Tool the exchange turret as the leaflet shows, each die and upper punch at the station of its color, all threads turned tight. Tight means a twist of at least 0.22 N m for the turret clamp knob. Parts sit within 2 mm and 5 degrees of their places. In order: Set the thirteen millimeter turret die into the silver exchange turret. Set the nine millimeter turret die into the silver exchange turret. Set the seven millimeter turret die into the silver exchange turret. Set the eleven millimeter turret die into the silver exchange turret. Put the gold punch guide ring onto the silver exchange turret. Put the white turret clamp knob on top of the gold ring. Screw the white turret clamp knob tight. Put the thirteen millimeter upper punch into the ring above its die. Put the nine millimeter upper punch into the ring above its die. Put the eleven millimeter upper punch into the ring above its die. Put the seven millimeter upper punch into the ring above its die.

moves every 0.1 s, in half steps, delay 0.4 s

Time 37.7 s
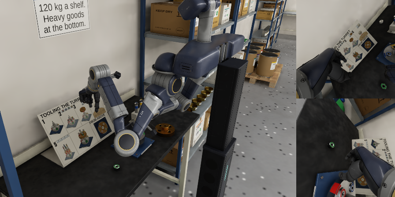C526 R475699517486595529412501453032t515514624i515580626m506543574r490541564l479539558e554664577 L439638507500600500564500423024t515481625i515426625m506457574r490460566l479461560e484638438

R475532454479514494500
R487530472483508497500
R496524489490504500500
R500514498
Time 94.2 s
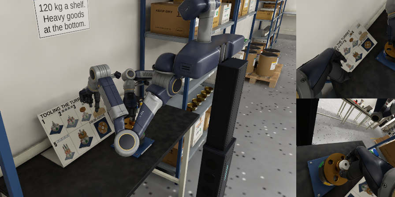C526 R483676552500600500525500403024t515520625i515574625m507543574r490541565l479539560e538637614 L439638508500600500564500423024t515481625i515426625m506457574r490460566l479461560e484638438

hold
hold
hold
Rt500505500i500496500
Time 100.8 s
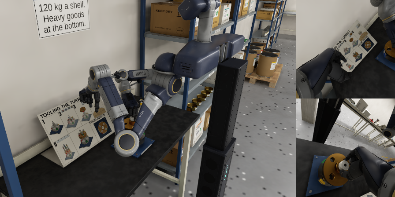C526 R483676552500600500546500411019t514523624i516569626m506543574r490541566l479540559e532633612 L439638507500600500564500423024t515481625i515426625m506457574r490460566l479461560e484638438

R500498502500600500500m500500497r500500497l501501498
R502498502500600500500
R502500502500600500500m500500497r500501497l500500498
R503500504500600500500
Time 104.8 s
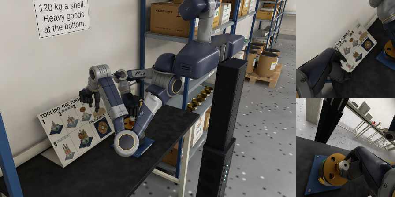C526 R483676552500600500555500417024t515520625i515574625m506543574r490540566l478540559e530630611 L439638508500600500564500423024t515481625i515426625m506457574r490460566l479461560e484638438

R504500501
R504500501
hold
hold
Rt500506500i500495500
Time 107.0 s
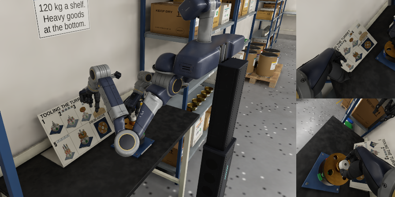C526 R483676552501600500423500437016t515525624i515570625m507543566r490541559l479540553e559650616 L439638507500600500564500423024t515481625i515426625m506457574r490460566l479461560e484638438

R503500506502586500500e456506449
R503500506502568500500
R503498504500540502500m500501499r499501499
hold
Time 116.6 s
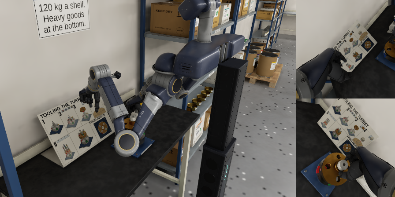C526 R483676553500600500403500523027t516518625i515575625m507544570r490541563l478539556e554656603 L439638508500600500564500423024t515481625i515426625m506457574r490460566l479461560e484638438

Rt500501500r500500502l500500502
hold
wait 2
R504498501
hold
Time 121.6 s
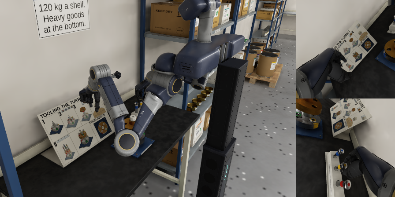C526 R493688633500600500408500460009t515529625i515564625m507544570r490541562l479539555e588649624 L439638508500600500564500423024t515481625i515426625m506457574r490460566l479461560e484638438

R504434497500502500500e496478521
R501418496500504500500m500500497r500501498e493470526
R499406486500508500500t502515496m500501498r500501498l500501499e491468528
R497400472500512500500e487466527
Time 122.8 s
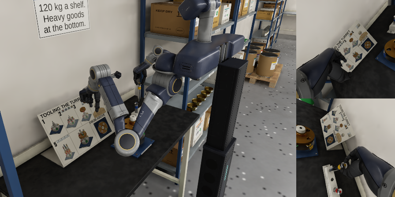C526 R488650612500600500402500479010t515530625i515564625m506545563r490543556l478542551e580636634 L439638508500600500564500423024t515481625i515426625m506457574r490460566l479461560e484638438

R484490393500518500500e409486480
R485494397500516500500e407484470
R487500409500514500500e419488466
R492506422498512500500e434494463
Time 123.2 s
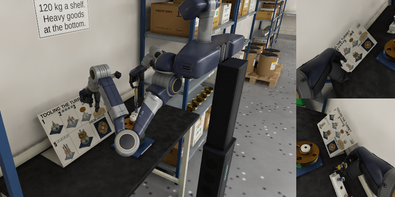C526 R484647592500600500400500492010t515530625i515564625m506545562r490543556l478542551e569635634 L439638508500600500564500423024t515481625i515426625m506457574r490460566l479461560e485638438

R497512442498510500500e454500470
R503516461500508500500
R505518481
R505514493
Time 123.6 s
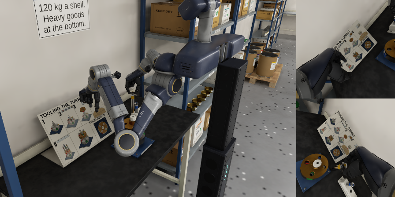C526 R480647568500600500400500505010t515530625i515565625m506545562r489543556l478542551e546632626 L439638507500600500564500423024t515481625i515426625m506457574r490460566l479461560e484638438

R504508499
hold
hold
hold
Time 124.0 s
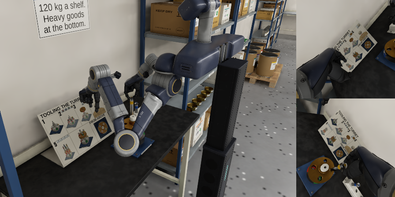C526 R480651563500600500400500509010t515530625i515565625m506545562r489543556l478542551e542633623 L439638508500600500564500423024t515481625i515426625m506457574r490460566l479461560e484638438

R502502500
R502510498
R504520499
R504526499
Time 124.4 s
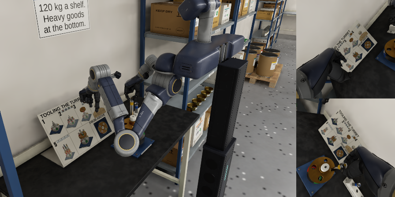C526 R480652563500600500400500508010t515530625i515565625m506545562r490543556l478542551e543633622 L439638508500600500564500423024t515481625i515426625m506457574r490460566l479461560e484638438

R504528499500502500500
R504530501
R504530501
R504530501e517510503
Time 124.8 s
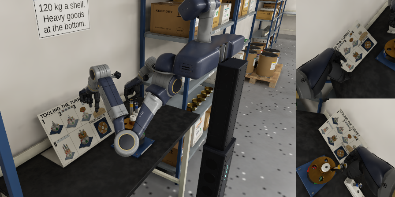C526 R480656562500600500400500508010t515530625i515565625m506545562r490543556l478542551e545636622 L439638508500600500564500423024t515481625i515426625m506457574r490460566l479461560e484638438

R504530499e514508501
R502528500
R502526502
R504522501
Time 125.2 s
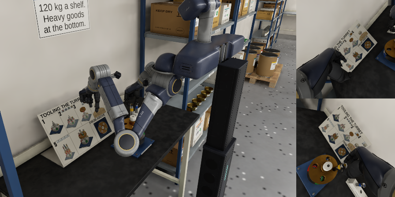C526 R480662562500600500400500509010t515530625i515565625m506545562r489543556l478542551e547639621 L439638508500600500564500423024t515481625i515426625m506457574r490460566l479461560e484638438

R504516499
R504512499
R504512501
R502512502
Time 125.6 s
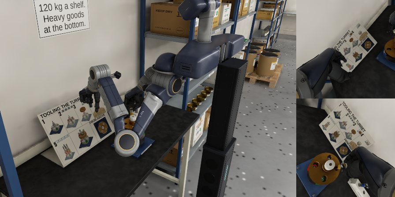C526 R480670562500600500400500509010t515530625i515565625m506545562r490543556l478542551e551642621 L439638508500600500564500423024t515481625i515426625m506457574r490460566l479461560e484638438

hold
hold
R502502502t500511497i502489497
R502502502500498500500t500504499i501496499
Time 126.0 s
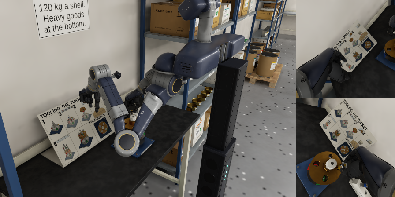C526 R480673562500600500400500509010t516530625i515564625m506545562r490543556l478542551e552643621 L439638508500600500564500423024t515481625i515426625m506457574r490460566l479461560e484638438

Rt500499500i500501500
R502498502500498500500t500498500i500502500
R502488502t500497500i500503500
R503476508500496500500t500496500i500504500
R506472531500492500500t500489500i500511500m500499505r500500503l501498504e515482526
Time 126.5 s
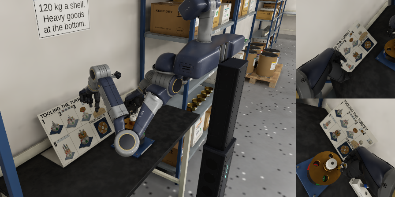C526 R480673562500600500400500508011t516529625i515565625m506545562r489543556l478542551e553643621 L439638507500600500564500423024t515481625i515426625m506457574r490460566l479461560e484638438

R509476557500488502500t500491500i500509500m500498507r500499504l500499503e540480539
R511488581500482502500m500498507r500498507l501498506e565484543
R511500594500478500500m500500506r500499504l500499503e579484540
R510508598498476500500m500500505r500501503l500500503e580482536
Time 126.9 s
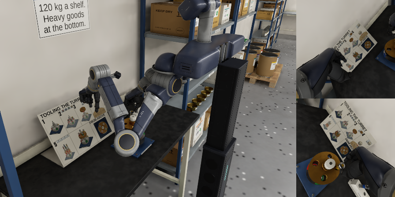C526 R480670564500600500400500506018t516525625i515569625m506545563r490543556l478542551e553642621 L439638508500600500564500423024t515481625i515426625m506457574r490460566l479461560e484638438

R508512600500476500500r500500502l500500502
R508514598500474500500
R508516596500474502500r500500502
R508520596500476502500r500500502l501500501
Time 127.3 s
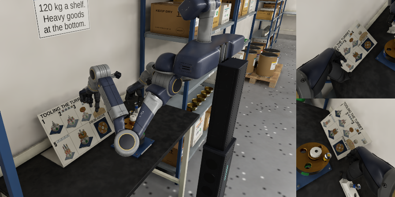C526 R482669584500600500401500489029t516517625i515577625m506543572r490541563l478540557e570637632 L439638508500600500564500423024t515481625i515426625m506457574r490460566l479461560e484638438

R509524596500476500500l501500501
R509528584500480500500r500499501
R508532566500484502500e508496501
R505528540502488502500e502500500
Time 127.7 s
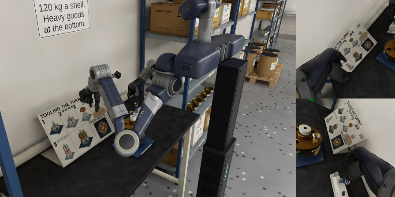C526 R483672603500600500404500473029t516516625i515577625m506543574r490541565l478539558e579635635 L439638508500600500564500423024t515481625i515426625m506457574r490460566l479461560e484638438

R504522520502492500500e498504498
R503514504
R502504500
hold
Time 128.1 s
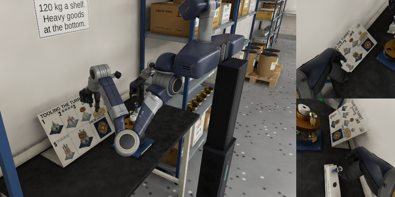C526 R484679620500600499408500460029t516516625i515577625m506543574r490540566l479539559e584633636 L439638508500600500564500423024t515481625i515426625m506457574r490460566l479461560e484638438

hold
hold
hold
hold
R502498498
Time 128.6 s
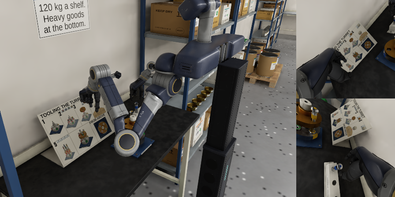C526 R485681621500600500409500458029t516516625i515577625m506543574r490540566l479539559e584634636 L439638508500600500564500423024t515481625i515426625m506457574r490460566l479461560e484638438

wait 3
R504510497t500506500i500495500
R503522495
R504528497t499506500i499495500
R504526499t499505500i499495500
R504520499t500505500i500495500
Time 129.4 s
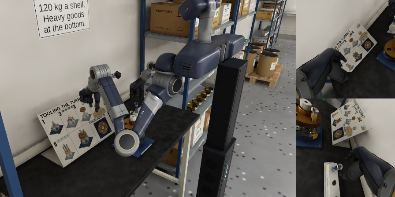C526 R484681621500600500409500458029t516516625i515577625m506543574r490540566l479539559e584634636 L439638508500600500564500423024t515481625i515426625m506457574r490460566l479461560e484638438

R504514499t500506500i500494500
Rt500506500i500494500
Rt500506500i500494500
Rt500501499i500498499
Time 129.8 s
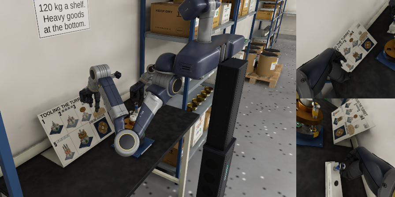C526 R485686621500600500409500458019t515523625i515571626m506543574r490540566l479539559e584637634 L439638508500600500564500423024t515481625i515426625m506457574r490460566l479461560e484638438

R502500500500498500500t500506498i501493498r500500499
Rt501512496i502488496m500500497r500500497l500500498
Rt501516496i502486496
R502498498500498502500t501515496i502486496m500500497r500500497l501500497
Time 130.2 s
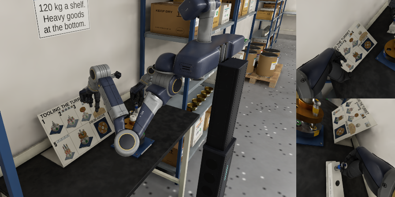C526 R485688621500600500409500458011t515529625i515566626m506543574r490540566l479539559e585638633 L439638508500600500564500423024t515481625i515426625m506457574r490460566l479461560e484638438

R502496498m500500497r500500497
R502490500m500500497l501501498
R502482500m500500497r500500497l500501498
R502468500
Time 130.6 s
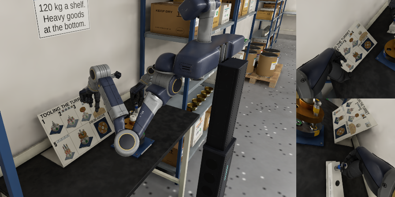C526 R485689621500600500410500457009t515530624i515565625m506543571r490540563l478539557e584638633 L439638508500600500564500423024t515481625i515426625m506457574r490460566l479461560e484638438

R502456500m500500497r500501497l500500498e497476515
R504440499
R501430494500498500500m500500497r500501497l500501498
R485428476500488500500
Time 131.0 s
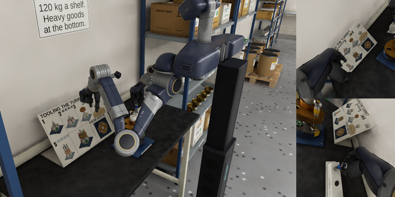C526 R485686621500600500410500456009t515530624i515565625m506543568r490540560l479540554e585637634 L439638508500600500564500423024t515481625i515426625m506457574r490460566l479461560e484638438

R469432455500476500500
R454444435500470500500m500501499r500501499l500501499e423462512
R445456425500466500500e413464504
R447464422500466500500e409472492
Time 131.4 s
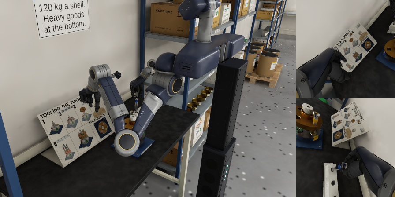C526 R485675620499600500410500456009t515530624i515565625m506543565r490541558l478541553e584632637 L439638508500600500564500423024t515481625i515426625m506457574r490460566l479461560e484638438

R453468421500466500500e412476484
R463470419500464500500e417478479
R471468418498464502500e424480475
R482468414498464502500e432480474
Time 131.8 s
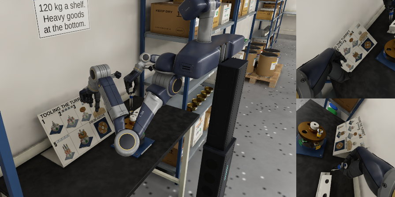C526 R475663608500600500422500438010t515530624i515565625m506544563r490542556l478542551e569624639 L439638508500600500564500423024t515481625i515426625m506457574r490460566l479461560e484638438

R492470412500464500500e438482471
R504470412500466500500e446484471
R514470410500466500500e452484472
R524472410500466502500e458486473
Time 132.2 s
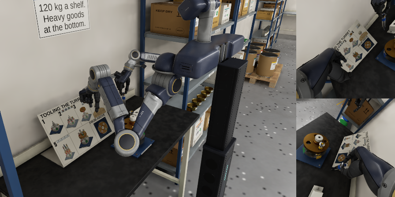C526 R466657590500600500441500419010t515530624i515565625m506544563r490542556l478542551e551620635 L439638508500600500564500423024t515481625i515426625m506457574r490460566l479461560e485638438

R527476414498468502500e462490472
R527484424498474500500e467492474
R525494436500478500500
R522504453500484500500
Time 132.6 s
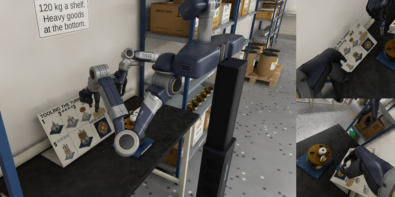C526 R466650568500600500468500405010t515530624i515565625m506544563r490542556l478542551e537615627 L439638508500600500564500423024t515481625i515426625m506457574r490460566l479461560e484638438

R517514468500488500500
R511516484
R507514495498498500500
hold
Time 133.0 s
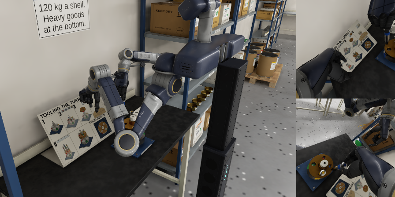C526 R471648552500600500487500401010t515530624i515565625m506544563r490542556l478542551e531614622 L439638507500600500564500423024t515481625i515426625m506457574r490460566l479461560e484638438

R502500502500500500500
hold
hold
R502502502
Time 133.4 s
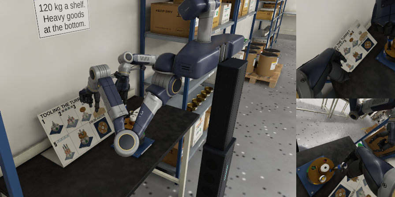C526 R472651549500600500491500400010t515530624i515565625m506544563r490542556l478542551e531616621 L439638508500600500564500423024t515481625i515426625m506457574r490460566l479461560e484638438

R503508504
R503512504
R504512501
R506516501
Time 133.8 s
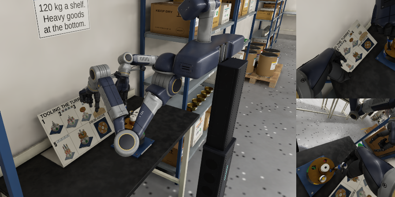C526 R472652549500600500491500400010t515530624i515565625m506544563r490542556l478542551e531617621 L439638508500600500564500423024t515481625i515426625m506457574r490460566l479461560e484638438

R506518501
R506522501
R504528501e504508499
R504530499
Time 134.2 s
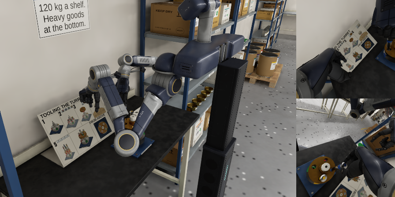C526 R472655550500600500491500400010t515530624i515565625m506544563r490542556l478542551e532619621 L439638508500600500564500423024t515481625i515426625m506457574r490460566l479461560e484638438

R504528499
R504530499
R502528502
R502524502
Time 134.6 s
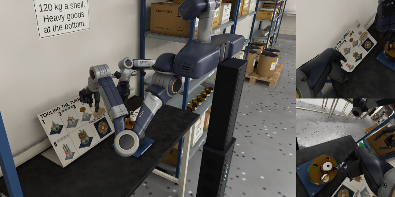C526 R472660550500600500491500400010t515530624i515565625m506544563r490542556l478542551e533621621 L439638508500600500564500423024t515481625i515426625m506457574r490460566l479461560e484638438

R504520499
R504516499
R504514501
R504512501
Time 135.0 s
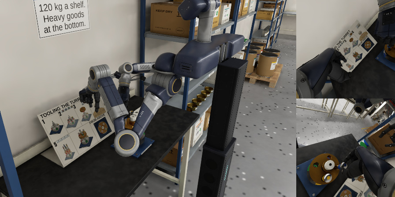C526 R472667550500600500491500400010t515530624i515565625m506544563r490542556l478542551e534624620 L439638508500600500564500423024t515481625i515426625m506457574r490460566l479461560e485638438

R502510500
R502504500
hold
hold
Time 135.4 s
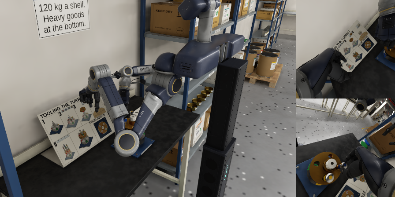C526 R473672550500600500491500400010t515530624i515565625m506544563r490542556l478542551e535626619 L439638508500600500564500423024t515481625i515426625m506457574r490460566l479461560e485638438

R504500501t501507498i501493498
Rt499500500i500499500
Rt500498500i500502500
R502498502500502500500t500497500i500503500
R503486504t500497500i500504500
R506472509500502500500t500492500i500507500m500499503r500499502l500499501e500484512
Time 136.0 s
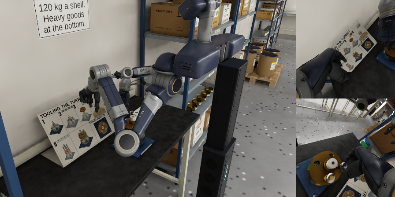C526 R473673550500600500491500400011t515529625i515566625m506544563r490542556l478542551e535627619 L439638508500600500564500423024t515481625i515426625m506457574r490460566l479461560e485638438

R514468532500506500500t500490500i500508500m500500506r500497503l501498505e517482527
R523470557500510500500m500500506r500499506l500499503
R529478580500514500500m500500506r500499504l501498505
R533488593500516500500m500499505r500500503l501499504
R535494599500518500500i500501500r500500502e573504544
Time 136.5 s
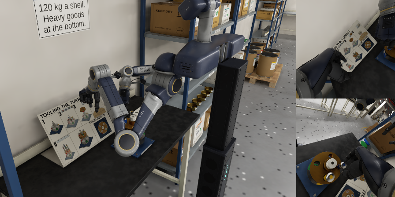C526 R473670551500600500490500401018t515525625i515570625m506544564r490542556l478542551e535626620 L439638507500600500564500423024t515481625i515426625m506457574r490460566l479461560e484638438

R535498599500518500500m500500502r500500502l500500502e572502538
R534500597500518500500r500500502e571504530
R534500595500520500500r500500502l500500501e569504524
R534502597502520498500r500500502e566502518
